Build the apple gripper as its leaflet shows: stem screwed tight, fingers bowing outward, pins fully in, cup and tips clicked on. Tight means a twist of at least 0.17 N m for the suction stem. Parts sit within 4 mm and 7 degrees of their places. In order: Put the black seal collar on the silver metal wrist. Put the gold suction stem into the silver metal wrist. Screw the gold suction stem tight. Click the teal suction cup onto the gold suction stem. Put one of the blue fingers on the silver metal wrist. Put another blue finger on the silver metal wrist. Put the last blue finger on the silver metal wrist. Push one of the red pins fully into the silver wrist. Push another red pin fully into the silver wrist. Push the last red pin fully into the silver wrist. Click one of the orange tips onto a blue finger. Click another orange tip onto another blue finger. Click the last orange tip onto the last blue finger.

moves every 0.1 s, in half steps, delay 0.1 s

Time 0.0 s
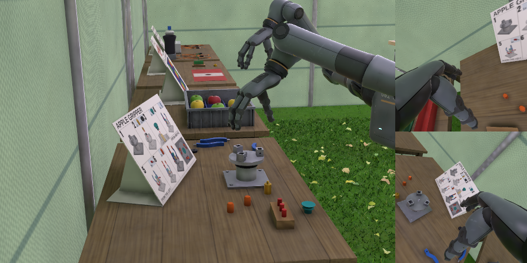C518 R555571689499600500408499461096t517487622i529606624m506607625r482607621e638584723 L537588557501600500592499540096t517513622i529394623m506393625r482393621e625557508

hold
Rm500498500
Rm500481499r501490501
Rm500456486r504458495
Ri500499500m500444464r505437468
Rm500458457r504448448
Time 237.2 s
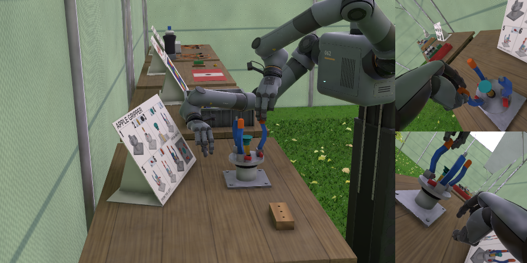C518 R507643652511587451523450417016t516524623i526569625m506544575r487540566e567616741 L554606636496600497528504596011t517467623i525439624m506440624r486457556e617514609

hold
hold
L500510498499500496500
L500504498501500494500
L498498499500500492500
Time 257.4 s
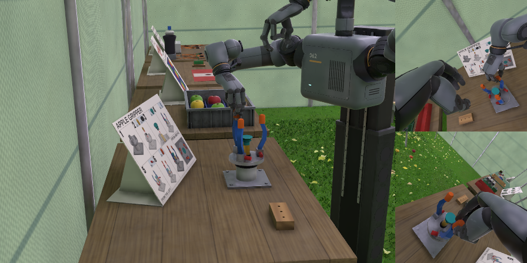C518 R535604645506600496542494409011t517530623i524558625m506557624r486543556e528578754 L563546624500600500597500524033t517478623i526429624m506429624r487460567e660512580

R502522496504500502500
R502522498
R502522498
hold
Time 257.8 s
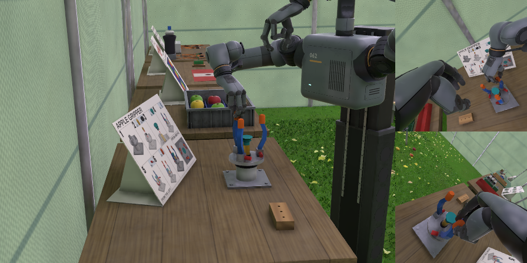C518 R535606644505600498542496409011t517530623i524558625m506557624r486543556e528578753 L563546625500600500597500523033t517478623i526429624m506429624r487460567e660512580

hold
R500510500504500502500
R500504500506500504500t503532487m500488494
R500498498506500504500
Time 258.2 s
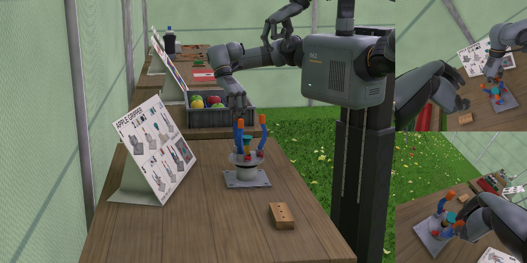C518 R535606644504600499542498409011t517530623i524558625m506557624r486543556e527578752 L563546625500600500597500523033t517478623i526429624m506429624r487460567e660512580

R500494498506500504500t502524492i499485495m500491496
R500494500t501509498i500495499m500496499
Rt501500500i500501500m500500499
Rt501499500m500501500
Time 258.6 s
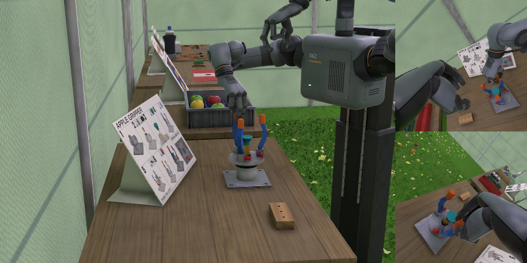C518 R535606644502600503542502409013t517529624i524559626m506557624r486543556e527577751 L563546624500600500597500524033t517478623i526429624m506429624r487460567e660512580

Rt501499499i500502499m500502499
Rt500498499i500502499m500502499
Rt500496500i501507500m500506500r500499502
Rt500491500i501512500m500511501r500499505
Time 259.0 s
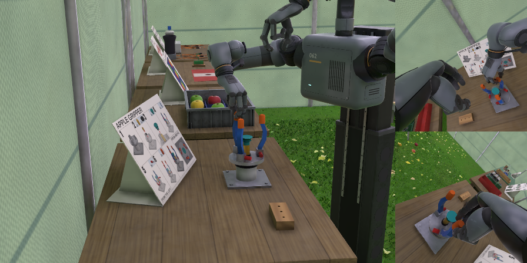C518 R535606644502600503542502409018t517526623i525561625m506560623r486543556e527577751 L563546624500600500597500524033t517478623i526429624m506429624r487460567e660512580

Rt500495500i501510500r500499505
Rt500499500i500505499r500499505
Rr500499505
Rm500501500r500499505
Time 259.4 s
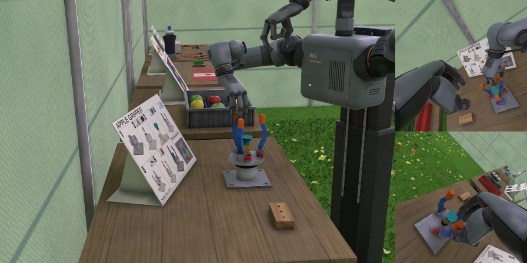C518 R535605644502600503542502409033t517521623i526572625m506570625r487541562e527577751 L563546624500600500597500523033t517478623i526429624m506429624r487460567e660512580

R500498500
R500492500
R500484500
R500474500
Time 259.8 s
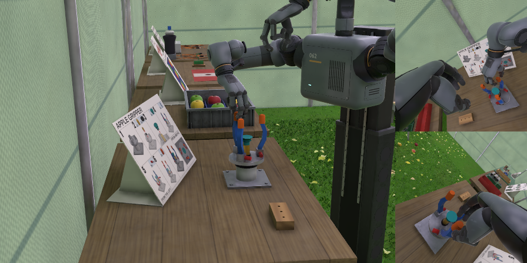C518 R535605644502600503542502409033t517522623i526572624m506571625r487541566e527577750 L563546624500600500597500523033t517478623i526429624m506429624r487460567e660512580

R500466500
R500470498
R500478498
hold
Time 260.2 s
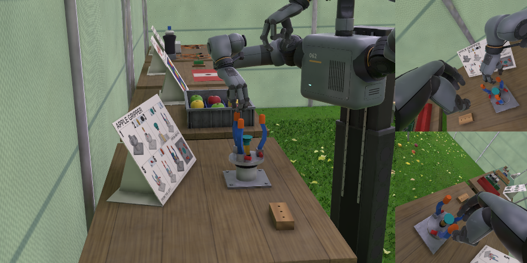C518 R535598644502600503542502409033t517522624i526572624m506571625r487541566e526574749 L563546624500600500597500524033t517478623i526429624m506429624r487460567e660512580

R500496500
hold
L500500500
hold
R500496500
R500490500t499497500i500503500m500503500
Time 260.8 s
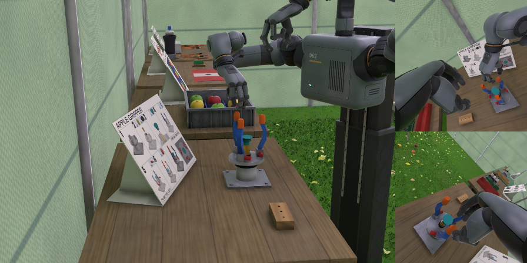C518 R535597644502600503542502409033t517522624i526572624m506571625r487541566e526574749 L563546624500600500597500524033t517478623i526429624m506429624r487460567e660512580

R500478500t499491500i501508500m500509500
R500466500t500486500i501513500m500514500
R502454500t500483500i502516500m500517500
R502446500t500482500i502517500m500518500
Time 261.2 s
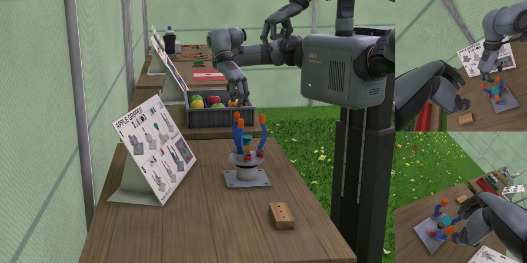C518 R535592644502600503541502409053t517512624i527582625m506582625r487541566e525571747 L563546624500600500597500524033t517478623i526429624m506429624r487460567e660512580

R500442498t500484500i502518500m500518500
R500442498t500484498i501513500m500517500
R500450500t500489498
R500462500i500504499e497478492
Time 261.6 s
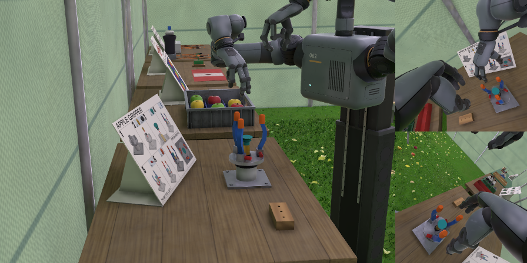C518 R535580643502600503542502409096t517491623i529603625m506604625r487541566e523567744 L563546624500600500597500524033t517478623i526429624m506429624r487460567e660512580

R500476500500500498500i500503499 Le500500502
R500484500e498494498
Re500492498
Le500496500
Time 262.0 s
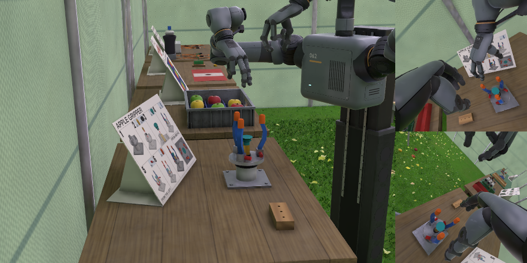C518 R535575643503600503541502409096t516487622i529606624m506607625r487541566e523565743 L563547624500600500597500524033t517478623i526429624m506429624r487460567e660512580

hold
hold
hold
hold
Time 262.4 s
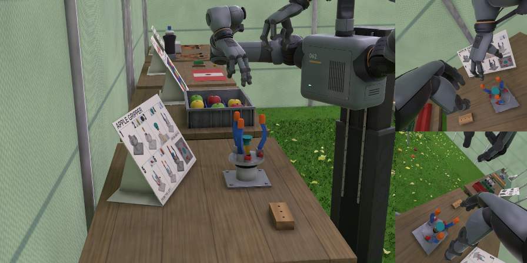C518 R535575643503600503541502409096t516487622i529606623m506607625r487541566e523566743 L563546624500600500597500524033t517478623i526429624m506429624r487460567e660512580

hold
hold
hold
hold
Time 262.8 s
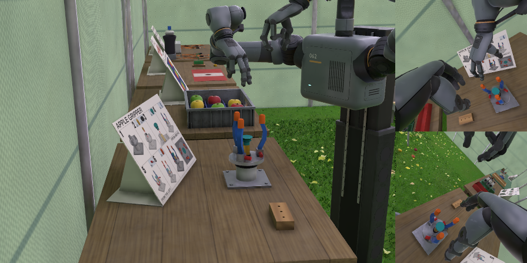C518 R535575643503600503541502409096t516487622i529606623m506607625r487541566e523566743 L563546624500600500597500524033t517478623i526429624m506429624r487460567e660512580

hold
hold
hold
hold
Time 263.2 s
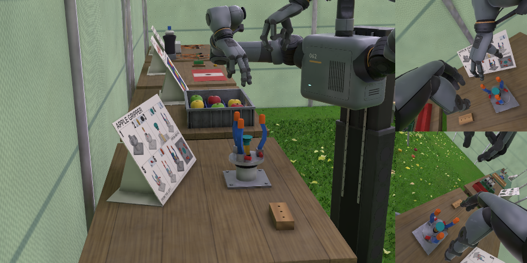C518 R535575643503600503541502409096t516487622i529606623m506607625r487541566e523566743 L563546624500600500597500524033t517478623i526429624m506429624r487460567e660512580

done
